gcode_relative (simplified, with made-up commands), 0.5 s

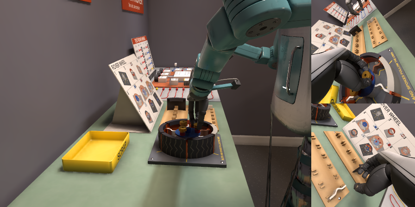R 381 -375 108, 0 0 -100, 94 34 0, 24, tips 15 27 124, 24 66 125, 6 66 125. L 402 52 80, 0 0 -100, -34 94 1, 16, tips 15 -31 124, 24 -62 125, 6 -62 125. Base. Camera 421 888 387, 13 -95 -27, -99 -13 -2

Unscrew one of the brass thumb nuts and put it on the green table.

T2 G91 G1 X1.2 Y-0.8 Z0.0 A-0.1 B0.0 C45.8 S1.2
M100 (base) 0.3 0.0 0.0
